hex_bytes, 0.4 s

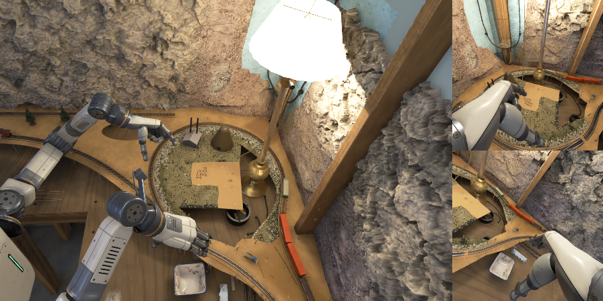R -24 743 354, 0 100 0, 99 0 13, 96, tips 15 -12 123, 21 106 124, 4 106 125, -13 107 122, -28 104 102. L -116 769 681, 44 78 -44, -76 7 -64, 64, tips 15 8 124, 15 -98 125, 6 -43 74, -10 -40 66, -22 -39 60. Camera 949, 9 74 67, 99 -12 0

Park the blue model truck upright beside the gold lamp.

4BA6737FE800800800000800800800800800800800800800800800800800800800991793AAB82884A7C8A6E80273D8048008C0805800800800800800800800800800
